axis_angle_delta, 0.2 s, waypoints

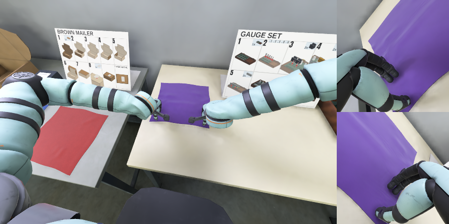R 492 -61 14, 0 0 -100, 100 4 0, 34, tips 13 16 105, 17 63 105, 4 62 105. L 482 150 13, 0 0 -100, -100 -4 0, 35, tips 12 -15 104, 18 -62 105, 3 -63 105. Base. Head 11 46. Camera 139 17 514, 58 14 -80, 20 -98 -3

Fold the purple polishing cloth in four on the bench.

right position: 0.2 -0.1 0.8; rotation: -0.20 -0.69 0.70 0.8; gripper: 3.6; thumb: 0.0 -0.1 0.0; index: 0.0 0.0 0.0; middle: 0.0 0.0 0.0
left position: 0.1 0.0 0.7; rotation: 0.04 -0.56 0.83 1.0; gripper: 3.6; thumb: 0.0 0.1 0.0; index: 0.0 0.0 0.0; middle: 0.0 0.0 0.0
base: 0.0 0.0 0.0
